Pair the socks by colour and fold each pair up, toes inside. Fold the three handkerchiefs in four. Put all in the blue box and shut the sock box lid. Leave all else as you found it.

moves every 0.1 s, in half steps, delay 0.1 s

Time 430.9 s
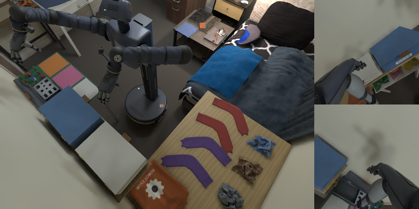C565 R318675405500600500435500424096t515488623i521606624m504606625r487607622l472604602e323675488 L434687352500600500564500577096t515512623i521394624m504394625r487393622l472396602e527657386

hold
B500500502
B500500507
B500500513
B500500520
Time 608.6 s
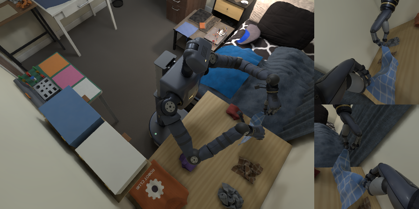C565 R648765320525597502597475506000t519549621i518561626m504551622r487552622l472553609e548757282 L677765356503597475488525596000t516458622i522444626m504445625r487450622l473448609e648760458

hold
hold
hold
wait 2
Ri502477491
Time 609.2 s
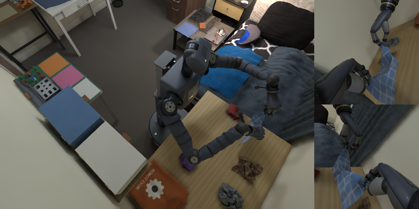C565 R648765320525597502597475506000t519549621i518561626m504551622r487552622l472553609e548757282 L677765356503597475488525596000t516458622i522444626m504445625r487450622l473448609e648760457

hold
hold
hold
hold
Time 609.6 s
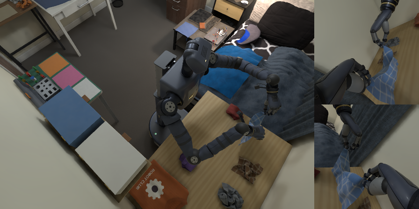C565 R648765320525597502597475506000t520550621i525561626m505550622r487552622l472553609e548757282 L677765356503597475488525596000t516458622i522444626m504445625r487450622l473448609e648760457

R492502506 L493502508
R484506513 L487506515
R480508514 L485508521
R480510514 L485510521
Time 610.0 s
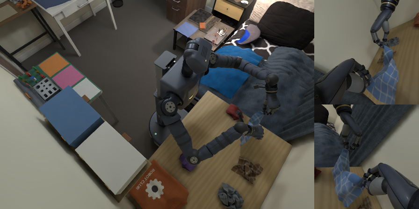C565 R647766322525597502596475507000t520550621i525561626m505550622r487552622l472553609e547758282 L675766358503597475488525596000t516458622i522444626m504445625r487450622l473448609e647760460

R481512513 L486512520
R484514510 L488514516500500500500
R488516508 L491514513
R493516505 L495516509
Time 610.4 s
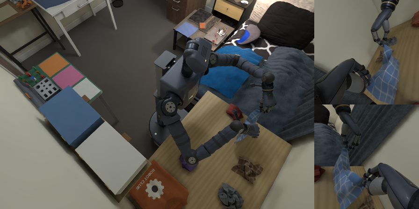C565 R642769325525597502596475506000t520550621i525561626m505550622r487552622l472553609e544761282 L672769362503597475488525596000t516458622i522444626m504445625r487450622l473448609e644760466

R501518498 L503518500
R509520492500500503500 L509520492503500500500
R519524487 L519524484504500501500
R526524482500500503500 L524524481504500501500
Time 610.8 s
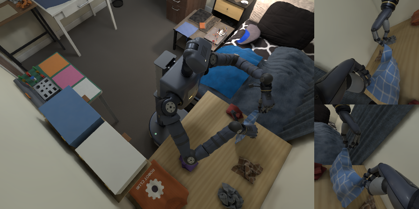C565 R643773324524597502597476506000t520550621i525561626m505550622r487552622l472553609e544762283 L673773362503597476488524596000t516458622i522444626m504445625r487450622l473448609e644762465

R525526480500500503500 L525524480
R524524481499500502500e507496501 L524524481503500500500
R521524481499500502500 L523526483
R521524481 L523526483501500498500
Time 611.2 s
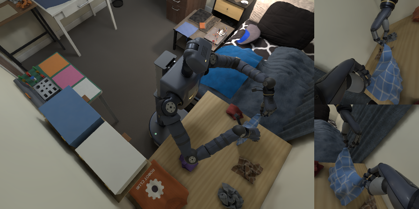C565 R648778320522597502597478506000t520550621i525561626m505550622r487552622l472553609e545762283 L678778358502598478488522597000t516458622i522444626m504445625r487450622l473448609e645763460

R523526483 L521526481
R523528483500500500500 L523526483
R523526483500500503500 L524526481501498498500
R521526481 L524526481
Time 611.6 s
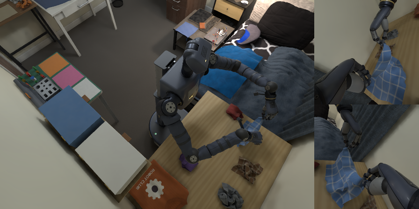C565 R653784316522598502597478507000t520550621i525561626m505550622r487552622l472553609e547762285 L683784354503598479489521597000t516458622i522444626m504445625r487450622l473448609e646765455

R524524481 L521526481
R523526483 L521526484500500500500
R523524483 L523524483
R521524481 L523524483500500500500
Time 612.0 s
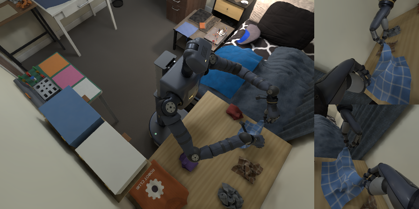C565 R659791312520598502598480507000t520550621i525561626m505550622r487552622l472553609e550763287 L689791350503598480488520597000t516458622i522444626m504445625r487450622l473448609e646767448

R521524481 L523524483
R520524483 L521524484
R520522486 L519522484
R519522487 L517520486
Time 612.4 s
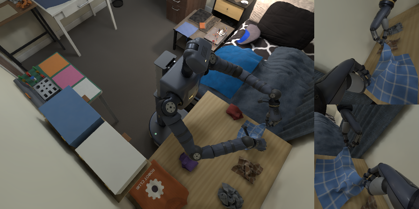C565 R663795308521598502598479507000t520550621i525561626m505550622r487552622l472553609e552763289 L693795347503598480488520597000t516458622i522444626m504445625r487450622l473448609e646768443

R517520486 L517520486
R515520486 L516522487
R515520489 L515520489
R512520489 L513518490
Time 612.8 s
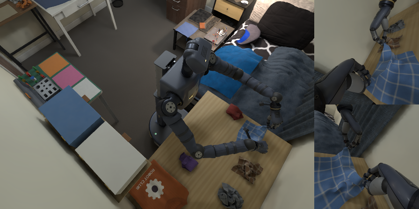C565 R667800305521598502598479507000t520550621i525561626m505550622r487552622l472553609e555763291 L697800343502598480488520597000t516458622i522444626m504445625r487450622l473448609e647768438

R511516491 L511518491
R509516492 L509516492
R509514492 L508514494
R508512494 L508510494
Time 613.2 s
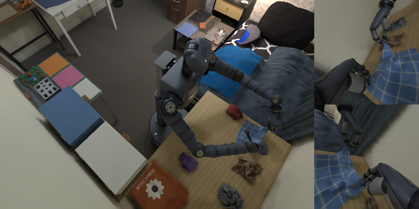C565 R670804303521598502598479507000t520550621i525561626m505550622r487552622l472553609e557764294 L700804341503598480488520597000t516458622i522444626m504445625r487450622l473448609e646769433

L505506497
hold
hold
hold
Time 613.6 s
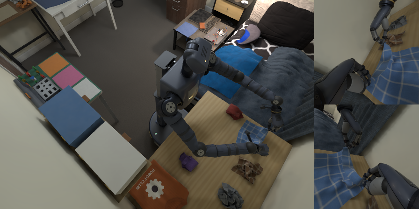C565 R671806303521598502598479507000t520550621i525561626m505550622r487552622l472553609e558764294 L701806341503598480488520597000t516458622i522444626m504445625r487450622l473448609e646769432

hold
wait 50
R495502503 L495500506
R488502508499500502500 L491502511503500500500
R484502513500500503500 L488504516
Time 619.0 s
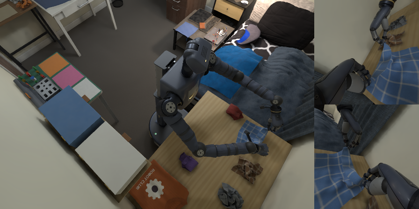C565 R670806303520598501598480507000t520550621i525561626m505550622r487552622l472553609e557764294 L700806342503598480488520597000t516458622i522444626m504445625r487450622l473448609e646769434

R484504513500500503500 L486504517504500501500
R481508513499500504500 L483506517504500501500
R481508513500500506500 L481508516504500501500
R481512513500500506500 L480512517504500501500
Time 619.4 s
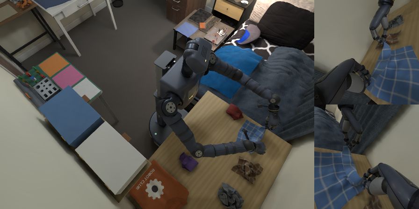C565 R666807306517598501598483507000t520550621i525561626m505550622r487552622l472553609e555766293 L697807346502599484488517598000t516458622i522444626m504445625r487450622l473448609e645770438

R483514514500500506500 L479514516504500501500
R484518515500500506500 L479518516504500501500
R484522513498500506500e493504499 L480522517507500501500
R484524513499500504500e493504499 L479524516507500501500
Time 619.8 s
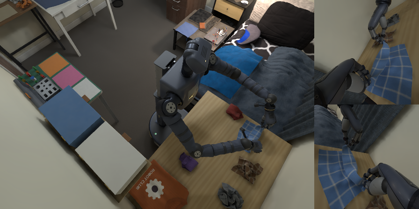C565 R662811309514599501599486507000t520550621i526561626m505550622r487552622l472553609e553767293 L693811349502599487488514598000t516458622i522444626m504445625r487450622l473448609e644772442

R484522513500500506500 L479524516504500501500
R484524513500500506500 L479522516504500501500
R485524514500500506500 L480522514506500500500
R484524513500500506500 L481522516506500500500
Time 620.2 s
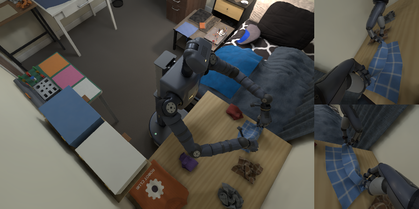C565 R659816312510600501599490507000t520550620i526561626m505550622r487552622l472553609e552769293 L688816352502600491488509599000t516458622i522444626m504445625r487450622l473448609e642773446

R484522513499500504500 L481524513504500501500
R487520510499500504500 L482522511504500501500
R489520509499500504500 L484520513504500501500
R489520509499500504500 L488518511504500501500
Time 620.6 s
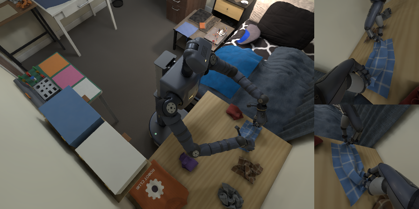C565 R655821314506600500600494507000t520550620i526561626m505550622r487552622l472553609e551771294 L684821356501600495488505599000t516458622i522444626m504445625r487450622l473448609e640775449

R491518508500500503500 L489518509i498519492
R493514505500500503500 L489516506503500500500
R495512503 L493512505t503472486m501509496l500501500
R497508503 L496506502r500501500
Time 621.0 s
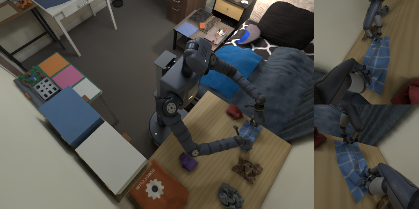C565 R654824316504600500600496507000t520550620i526561626m505550622r487552622l472553609e550772295 L682825357501600497487503599000t518455622i526446625m504446624r487450622l473448609e639776450

Lm501507497
Lm501508497r500501500l500501500
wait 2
R496500502 L497500503m500509496r500501500
R493502505 L496502505
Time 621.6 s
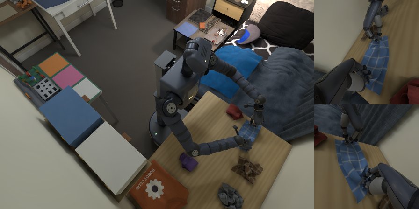C565 R653825316504600500600496507000t520550620i526561626m505550622r487552622l472553609e550773295 L681825358501600497488503599000t516451620i527447625m504446625r487451622l472449609e639776451

R492504503 L495504506
R492504503i494478491 L495504506t503480489
R492502503t498509495i495486495m500505501r500506501l499506501 L495504506t502491495i493509496m501502498r499494501l498494501
Rt497487502i497501498m500514502r500511500l499512501 L498500506t500513503i494493500m501489500r499484501l498486501
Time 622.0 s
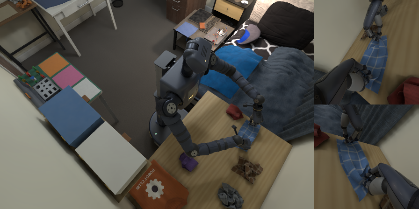C565 R652826317504600500600496506000t518550620i522561626m504550622r487552622l472554609e549774295 L680826359501600497487503599000t516450620i527447625m503447625r487452622l472449610e638776452

R496500499t497471504i499511499m500519503r500521500l500519500 L500498506t499529504i497482500m501483500r499474501l499477500
R496500499t497467504i499513499m500519504 L500500506t501533505i499484500m501486500r500482500l501484499
R494500500i500512500m500515502r500511500 L499500504i499486500m500488500r501492499l501491499
R494498500t500492500i500504500m500507501l501505499 L499498504t500508500i499494500m500494500r501497499l502495499
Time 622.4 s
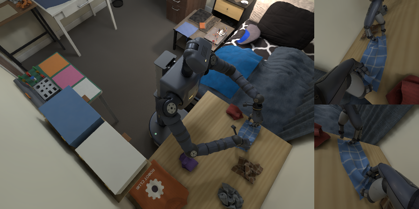C565 R651826317504600500600496507034t515522624i521573625m504570625r487573622l472573610e548774295 L680826360501600497487503599033t515478624i522430625m504430625r486428623l471428610e638776453

R493498499t500499500 L498500506t500501500
R494500498 L498500506
R496500499l500501500 L499500504t500499500l500499500
R494500500 L499500504
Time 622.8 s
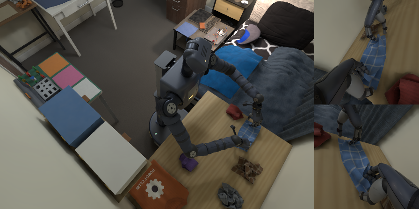C565 R650826317504600500600496507041t515519624i521575625m504575625r487575622l473576609e546774294 L680826361501600497487503599041t515481624i521426625m504425625r487426622l473424609e638776455

R494500500 L499500504
R494500500 L499498504
R494500500 L500498506
R494498500 L499498507
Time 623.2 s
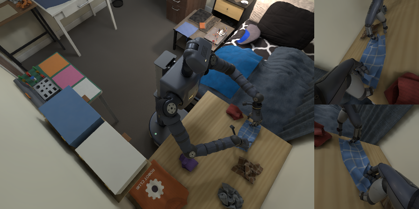C565 R649826317504600500600496507041t515519624i521575625m504575625r487575622l473577609e545775294 L680826362501600497487503599041t515481624i521426625m504425625r487426622l473423609e638776455

R496488499 L499488504
R497476500 L500476503
R498466499 L500466503
R498462499 L499462502
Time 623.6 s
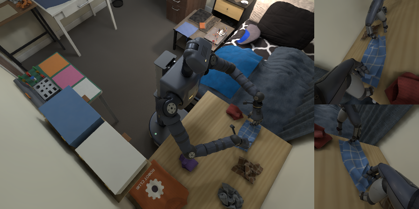C565 R648822317504600500600496507041t515519624i521575625m504575626r487575622l473577609e545774292 L680822363501600497487503599041t515481624i521426625m504425625r487426622l473423609e638775457

R494462498500498500500 L497462500502504501500
R490464497 L497464500502508501500
R482464493500496500500 L496464499500510500500
R474466488 L493466496500512500500
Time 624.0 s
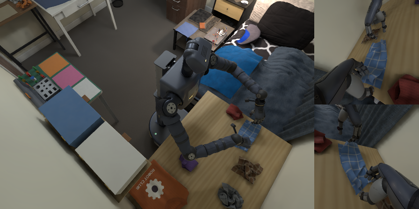C565 R646814316504600500600496508041t515519624i521575625m504575626r487575622l473577609e544772290 L679814363501600497491503600041t515481624i521426625m504425625r487426622l473423609e640772458

R466468484500496500500e474482469 L490468494500512500500
R462472480 L491472492500510500500e511486496
R459478478502498501500 L491478492500510500500
R459484478502496501500 L491482492500510500500
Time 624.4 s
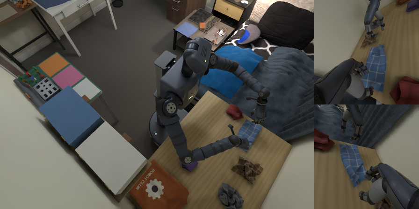C565 R637807312504600500599496510041t515519624i521575625m504575626r487575622l473577609e536768282 L677807362501600497501503600041t515481624i521426625m504425625r487426622l473423609e643769457

R464488480 L490488494500508500500
R472490484 L492492493500506500500
R482496493 L495496496
R494500498 L498498499
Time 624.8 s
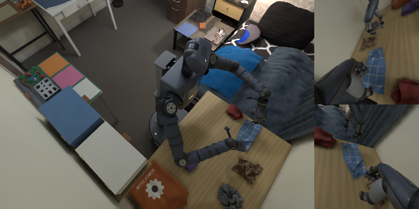C565 R631805308504600500599496512041t515519624i521575625m504575626r487575622l473577609e530766280 L676805361501600497505503600041t515481624i521426625m504425625r487426622l473423609e643768456

R500500500
hold
L498500499t500504500i500496500m500496500r500495500l500495500
R494500498 L496500489500506500500t500513500i500487500m500487500r500487500l500487500
R488500495 L494502476500512500500t500514500i500486500m500486500r500487500l501489500
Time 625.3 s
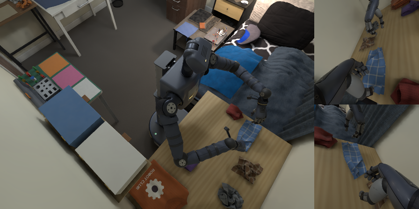C565 R631805308504600501599496512041t515519624i521575625m504575626r487575622l473577609e529766279 L675805360501600497506503600045t515483624i521423625m504423625r487422622l472420609e644768454

R484500491 L493504468500516500500r500490499
R482500490 L493506462500520500500l500497499
R479500490 L491510461502522501500
R478500492 L491512458500524500500
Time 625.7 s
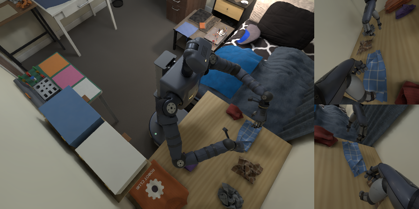C565 R628805307504600500599496512041t515519624i521575625m504575626r487575622l473577609e526766278 L674806354500600497517503598069t515495624i521411625m504411625r487410621l473410609e645769448

R478500489 L491518458500526500500
R478500489 L490522460500528500500
R481500489 L492524464500528500500
R484500488 L493528468500530500500
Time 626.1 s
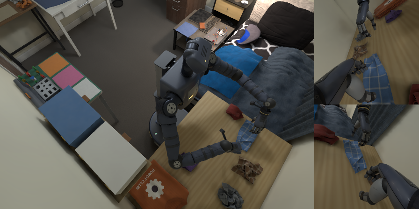C565 R623805304504600500599496512041t515519624i521575625m504575626r487575622l473577609e521765277 L672810345499600498536503593070t515496624i521411625m504411625r487410621l473409609e646769435

R486500488 L495532472500530500500
R486500488 L495532475501526498500
R489500491 L496536480501516498500
R492500491 L497538485500508500500
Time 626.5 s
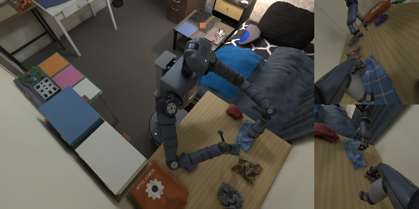C565 R620805302504600500599496512041t515519624i521575625m504575626r487575622l473577609e518765275 L671817339499600499556502583070t515496624i521411625m504411625r487410621l473409609e645769423

R494500492 L498540487
R495500493 L498540490
R495500496 L498538496
R495498496 L500532497
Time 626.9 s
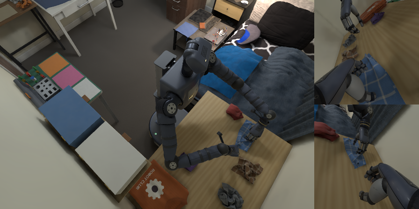C565 R618805300504600500599496512041t515519624i521575625m504575626r487575622l473577609e516764275 L670826335498600499559502581070t515496624i521411625m504411625r487410621l473409609e643770417

L500518497
hold
hold
hold
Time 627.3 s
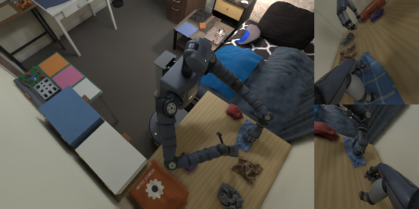C565 R618805299504600501599496512041t515519624i521575625m504575626r487575622l473577609e515764275 L670830335499600499559502581071t515496624i521411625m504411625r487410621l473409609e642770415

Lt500498500r500504500l500503501
L500504503497500500500t500493500i500503500m500501500r500507500l500506501
Lt500489500i500505500m500503500l500505500
Lt501487500i500506500l500502499
Lt501488500i500505500m500504500r500503500l499500498
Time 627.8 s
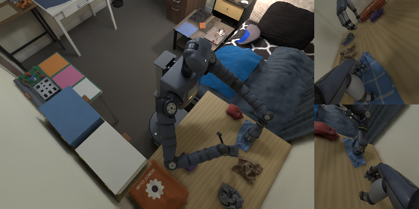C565 R618805299504600500599496512041t515519624i521575625m504575626r487575622l473577609e515764275 L670830335499600498559502581065t514493624i521414625m504412625r487416621l473417611e642771416

L498504499497500503500t501490500i500505500m500505500r500504500l499501498
L498504499t501491500i500505500m500505500r500505500l499503498
L498504499497500503500t501492500i500505500m500505500r500505500l500503499
Lt501492499i500505500m500505500r500505500l500504500
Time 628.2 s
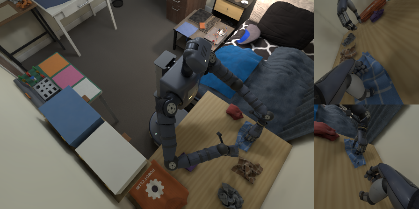C565 R618805299504600500599496512041t515519624i521575625m504575626r487575622l473577609e515764275 L670829335498600497559503581049t515483624i521420625m504417625r487420621l473419609e642771416

Lt500495500m500505500r500505500l500504500
Li500503500r500504500l500504500
Lt500501500i500501500r500502500l500501500
Lt500503500m500502500r500499500l500499500
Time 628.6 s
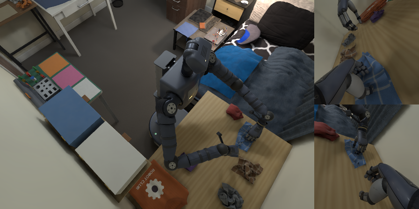C565 R618805300504600500599496512041t515519624i521575625m504575626r487575622l473577609e515764275 L670829335498600497559504581038t515477624i521426625m504423625r487427621l473425609e642771416

L500504500499500502500t500504500m500502500
Lt500501501i500502500m500504500r500501500l500501500
L500504503497500503500t500498500m500501500r500505500l500505500
Lt501493499i500504499
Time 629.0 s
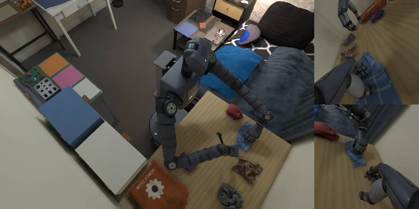C565 R618805299504600501599496512041t515519624i521575625m504575626r487575622l473577609e515764275 L670829335497600496559505581037t515479624i521427625m504427625r487427621l473425609e642771416

Lt501490498i500506499m500502499r500504500l500504500
hold
Lr500502500l500502500
Lt500498500m500501500r500502500l500502500
